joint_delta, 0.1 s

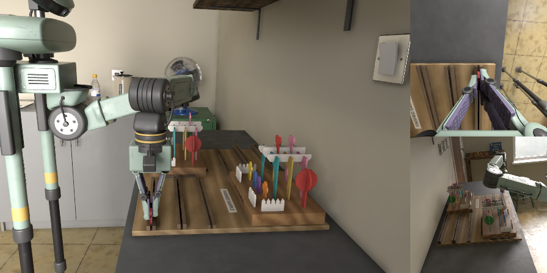R joints 3 107 83 104 72 92 -18, 482 -406 52, 0 0 -100, -100 2 0, 3. Torso joints 602. Base. Camera 501 -1075 386, 13 96 -25, 99 -13 3

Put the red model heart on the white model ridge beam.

R499513485490484514505497 B500500500
